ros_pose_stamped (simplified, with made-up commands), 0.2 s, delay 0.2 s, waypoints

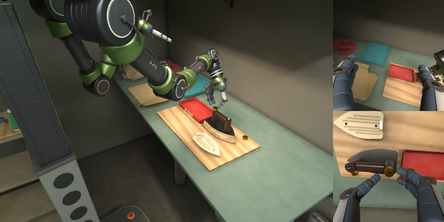R 648 -102 1064, 0 0 -100, 2 100 0, 35, tips 0 -26 146, 12 26 147, -12 25 147. L 550 223 1359, 82 0 -58, 0 -100 1, 126, tips 0 75 145, 12 -74 147, -12 -74 147. Base. Camera -109 -708 1646, 49 68 -55, 79 -61 -4
right_pose: {position: {x: 0.6484, y: -0.1022, z: 1.0639}, orientation: {x: 0.008, y: 1.000, z: -0.001, w: 0.001}}
right_gripper: {position: 0.0347}
right_thumb: {thumb_x: 0.0000, thumb_y: -0.0264, thumb_z: 0.1455}
right_index: {index_x: 0.0115, index_y: 0.0255, index_z: 0.1469}
right_middle: {middle_x: -0.0115, middle_y: 0.0252, middle_z: 0.1469}
left_pose: {position: {x: 0.5497, y: 0.2235, z: 1.3588}, orientation: {x: 0.888, y: 0.003, z: 0.460, w: 0.003}}
left_gripper: {position: 0.1261}
left_thumb: {thumb_x: 0.0000, thumb_y: 0.0752, thumb_z: 0.1454}
left_index: {index_x: 0.0115, index_y: -0.0741, index_z: 0.1465}
left_middle: {middle_x: -0.0115, middle_y: -0.0741, middle_z: 0.1465}
base: {forward: 0.0000, left: 0.0000, turn_left: 0.000}

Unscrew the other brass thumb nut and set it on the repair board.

right_pose: {position: {x: 0.6483, y: -0.1023, z: 1.0419}, orientation: {x: 0.005, y: 1.000, z: 0.000, w: 0.001}}
right_gripper: {position: 0.0108}
right_thumb: {thumb_x: 0.0000, thumb_y: -0.0140, thumb_z: 0.1455}
right_index: {index_x: 0.0115, index_y: 0.0121, index_z: 0.1469}
right_middle: {middle_x: -0.0115, middle_y: 0.0119, middle_z: 0.1469}
left_pose: {position: {x: 0.5497, y: 0.2227, z: 1.3589}, orientation: {x: 0.888, y: -0.002, z: 0.461, w: 0.001}}
base: {forward: 0.0004, left: 0.0000, turn_left: 0.000}
